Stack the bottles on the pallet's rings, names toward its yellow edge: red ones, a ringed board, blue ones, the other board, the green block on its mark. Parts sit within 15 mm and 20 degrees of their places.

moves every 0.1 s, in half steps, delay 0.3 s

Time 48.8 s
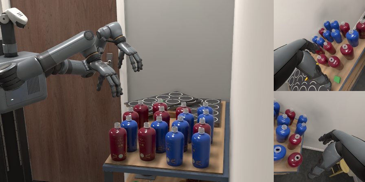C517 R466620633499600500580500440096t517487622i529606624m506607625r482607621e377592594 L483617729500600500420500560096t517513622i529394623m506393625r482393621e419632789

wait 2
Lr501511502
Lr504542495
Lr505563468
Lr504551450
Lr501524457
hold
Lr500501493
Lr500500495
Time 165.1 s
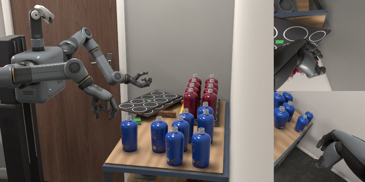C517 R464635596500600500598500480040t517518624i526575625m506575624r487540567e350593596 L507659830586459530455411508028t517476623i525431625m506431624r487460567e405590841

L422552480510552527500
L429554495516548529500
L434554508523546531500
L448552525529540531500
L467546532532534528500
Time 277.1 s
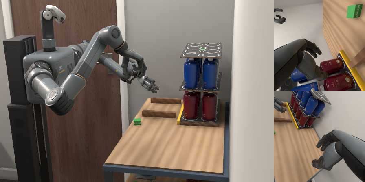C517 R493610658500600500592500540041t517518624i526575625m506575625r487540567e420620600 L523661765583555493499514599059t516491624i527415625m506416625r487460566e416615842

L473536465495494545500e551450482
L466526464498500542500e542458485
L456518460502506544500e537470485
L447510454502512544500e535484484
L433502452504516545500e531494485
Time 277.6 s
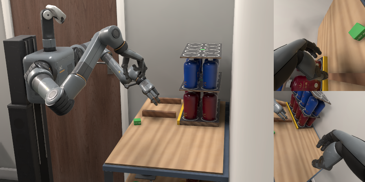C517 R493610657500600500592500540041t517518624i526575625m506575625r487540567e420620600 L518677756550587497475518595059t516491624i527415625m506416625r487460566e431605838

L426494450506520545500e535498484
L433508457508518538500
L451530467506514528500
L474540483503508517500
L493536493
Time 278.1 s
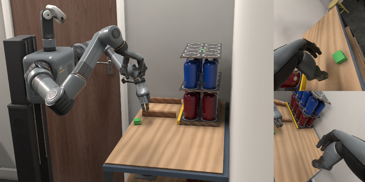C517 R493610657500600500592500540041t517518624i526575625m506575625r487540567e420619600 L499679744511599498484504599059t516491624i527415625m506416625r487460566e440603833

L497524497
L499508499500500500500
hold
hold
hold
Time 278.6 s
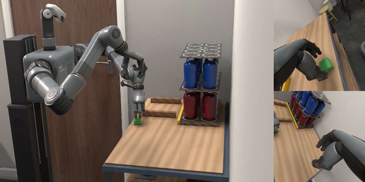C517 R493610657500600500592500540041t517518624i526575625m506575625r487540567e420619600 L494688740500600500489500599059t516491624i527415625m506416625r487460566e443609832

hold
L500510500
L500522500
L499532499
L501536499500502500500t500498500i500503500m500503500
L501532499t500496500i500505500m500505500
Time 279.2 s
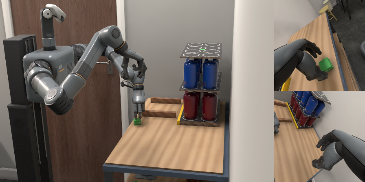C517 R493610657500600500592500540041t517518624i526575625m506575625r487540567e420619600 L494689740500600500489500599059t516491624i527415625m506416625r487460566e443610831

L499526499i500505500m500505500
L499514499t500496500i500504500m500504500
L499504499t500497500
Lt500499500i500501500
Lt501495499i500503500m500504499r500500499
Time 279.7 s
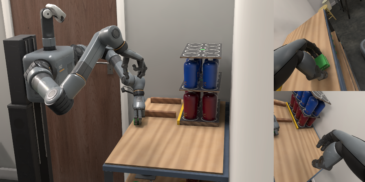C517 R493610657500600500592500540041t517518624i526575625m506575625r487540567e420619600 L494697740500600500490500600051t517488624i527420625m506420625r487460566e445615830

Lt500496500i500505500m500506500r500500501
Lt500496500
Lt500496500i500505500m500505500r500500501
Lt500496500i500505500m500506500
Lt500501500i500505500m500501500
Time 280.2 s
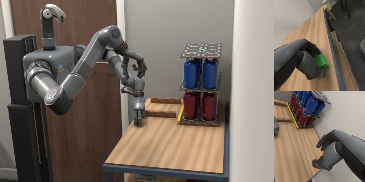C517 R493610657500600500592500540041t517518624i526575625m506575625r487540567e420619600 L494698740500600500490500600040t517482624i526426625m506427625r487460567e445615830

Lt500496499i500501500m500502499r500500499
Lt501488498i500503499m500504498r500500497
Lt501482497i500505499m500507498
Li500506499m500507498r500500497
L500496500t501484497i499508499m500509498r500500497
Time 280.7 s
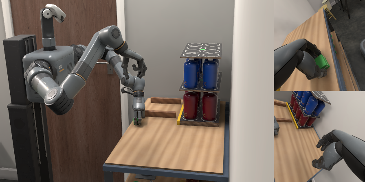C517 R493610657500600500592500540041t517518624i526575625m506575625r487540567e420619600 L494697740500600500490500600036t517481623i526428625m506429625r487460566e445615830

L500484500i499509498m500509497r500500497
L500472500r500500497
L500468500
L500468500r500500497
L500480500
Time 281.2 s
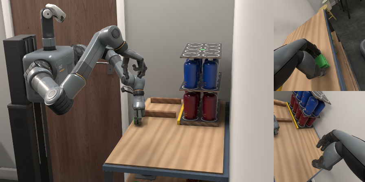C517 R493610657500600500592500540041t517518624i526575625m506575625r487540567e420619600 L494694740500600500490500600034t517480624i526429625m506429625r487460561e444613831

L500494500
Li499507499r500499499
hold
hold
Lr500499499
hold
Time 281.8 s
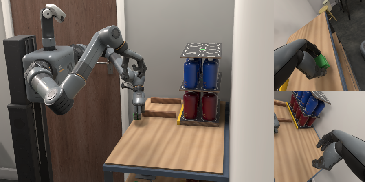C517 R493610657500600500592500540041t517518624i526575625m506575625r487540567e420619600 L494690740500600500490500600035t517480624i526429625m506429625r487459558e444611831

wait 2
L504484501500496500500
L510462504500492500500
L517432508500488500500
L521406512500482500500
L529388517500478500500
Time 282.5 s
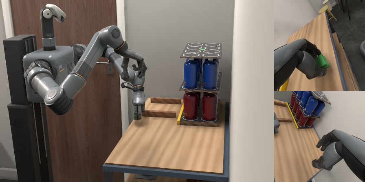C517 R493610657500600500592500540041t517518624i526575625m506575625r487540567e420619600 L495688740500600500488500599035t517480624i526429625m506429625r487458557e443609832

L533384518500476500500
L538384521500474500500
L544386523500472500500
L550388529500472500500e493464496
L556394532500472500500
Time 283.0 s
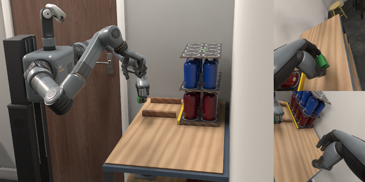C517 R493610657500600500592500540041t517518624i526575625m506575625r487540567e420619600 L502660744500600500469500595035t517480624i526429625m506429625r487458557e437596834

L564400537500472500500
L569408541501470501500
L574408544500468500500
L576412543500468500500
L578414545501466499500
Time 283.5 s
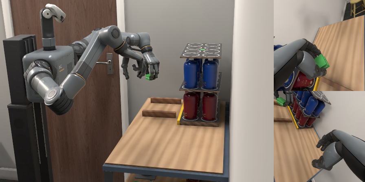C517 R493610657500600500592500540041t517518624i526575625m506575625r487540567e420619600 L517630753500600500445500583035t517480624i526429625m506429625r487458557e439590832

L581418548501464499500e543492470
L583424550501462499500
L587426551501462499500
L591434555501460499500
L594442555501460499500
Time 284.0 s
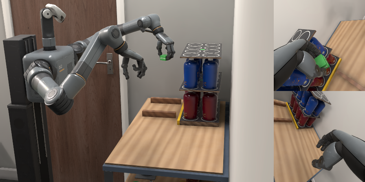C517 R493610657500600500592500540041t517518624i526575625m506575625r487540567e420619600 L539606766500600499421500561035t517480624i526429625m506429625r487458557e450589824

L597456549503462497500
L593474540503466497500
L570494523503478497500
L543508508503490497500
L521508504
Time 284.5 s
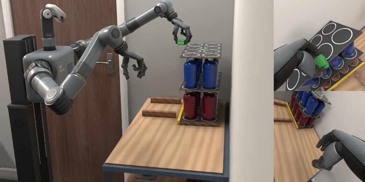C517 R493610658500600499592500540041t517518624i526575625m506575625r487540567e420619600 L564591780499600499404499528034t517480624i526429625m506429625r487458557e466584804

hold
hold
hold
B501500500
B510500500
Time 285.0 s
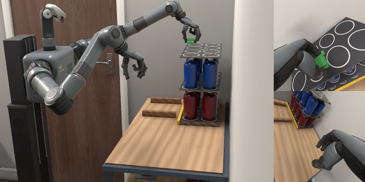C517 R493610657500600500592500540041t517518624i526575625m506575625r487540567e420619600 L573592781500600499402500521034t517480624i526429625m506429625r487458557e469583797

B524500500
B535500500
B537500500
B529500500
B514500500
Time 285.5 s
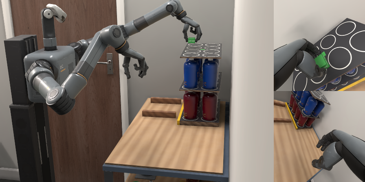C517 R498609656501600499592499540041t517518624i526575625m506575625r487540567e429619598 L578591781501600500402501521034t517480624i526429625m506429625r487458557e478583796

hold
R472488506500500497500
hold
Lt502484497i499508498m500508498r500499499
hold
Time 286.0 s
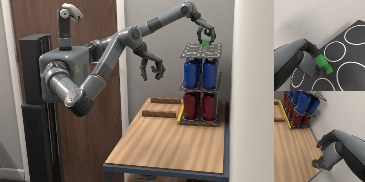C517 R512611654499600500592501540041t517518624i526575625m506575625r487540567e436619596 L592593778499600500402499521034t517480624i526429625m506429625r487458557e485583796

hold
hold
R493496502
hold
L494498500
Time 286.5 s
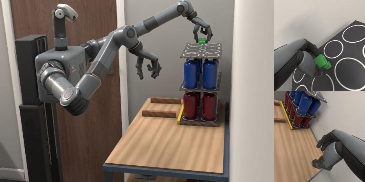C517 R511611654499600500592501540041t517518624i526575625m506575625r487540567e437619597 L590593778499600500402499521034t517480624i526429625m506429625r486457556e486583794

L501516496
R507504498 L501530496
L496528499
L492522500497500500500
L493516499
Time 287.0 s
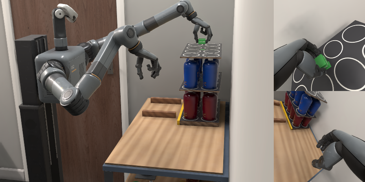C517 R510610654500600500592500540041t517518624i526575625m506575625r487540567e436619597 L589594778500600500402500521034t517480624i526429625m506429625r486457556e485585797

L499514499
hold
hold
hold
hold
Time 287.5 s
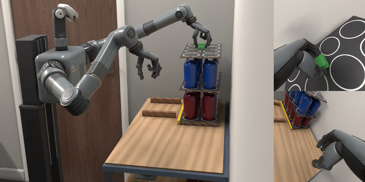C517 R510610654500600500592500540041t517518624i526575625m506575625r487540567e436619597 L588599778500600499402500521034t517480624i526429625m506429625r486457556e484588800

hold
Lt501487498i500507499m500506499
L500498500t500495499i500502499m500502499
L500496500t500501500i500499500m500499500
L500492500t500501500i500499500
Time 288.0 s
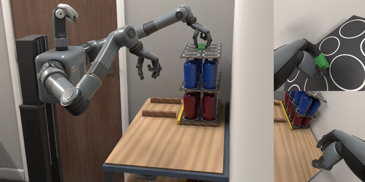C517 R510610654500600500592500540041t517518624i526575625m506575625r487540567e436619597 L588599778500600499402500521035t517480624i526429625m506429625r486457556e484588800

L499482499t500502500i500498500m500498500
L497466500t500502500i500498500m500498500
L497448500500502500500t500505500i501495500m500494500r500500501
L489434497501504499500t500509500i501490500m500489500r500501505
L465430493501510499500t500506500r500502507
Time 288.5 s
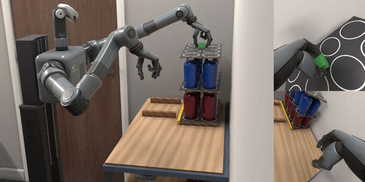C517 R510610654500600500592500540041t517518624i526575625m506575625r487540567e436619597 L588597778500600499402500521039t517483624i526426625m506427625r486457556e485586798

L439432488500518500500r500502507
L418436487499526501500r500501505
L406438484499530501500r500501504e465482547
L409442484501528501500e464482540
L418446484501526501500
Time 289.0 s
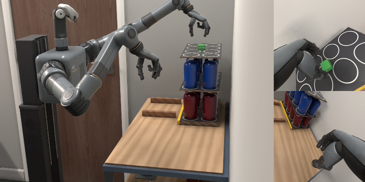C517 R510610654500600500592500540041t517518624i526575625m506575625r487540567e436619597 L578579776500600499405501531057t517490624i527416625m506416625r487459563e481580801

L440462487499520501500
L465478493499512501500
L484492499
L497498500499502501500
hold
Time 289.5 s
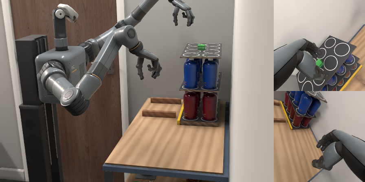C517 R509610654500600500592500540041t517518624i526575625m506575625r487540567e437619597 L557565772501600500415501552058t517490624i527416625m506416625r487460566e474577808

hold
hold
hold
hold
hold
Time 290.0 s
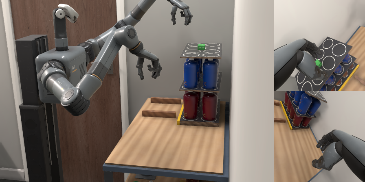C517 R510610654500600500592500540041t517518624i526575625m506575625r487540567e437619597 L556565772500600499415501553058t517490624i527416625m506416625r487460566e474577808

hold
hold
hold
hold
hold
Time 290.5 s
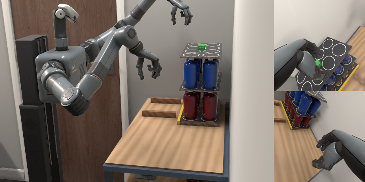C517 R510610654500600500592500540041t517518624i526575625m506575625r487540567e436619597 L556565772500600499415501553058t517490624i527416625m506416625r487460566e474577808

hold
hold
hold
hold
hold
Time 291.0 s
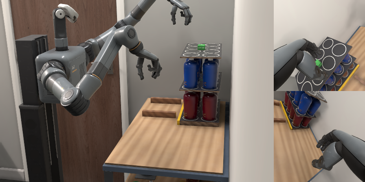C517 R510610654500600500592500540041t517518624i526575625m506575625r487540567e436619597 L556565772500600499415501553058t517490624i527416625m506416625r487460566e474577808

done
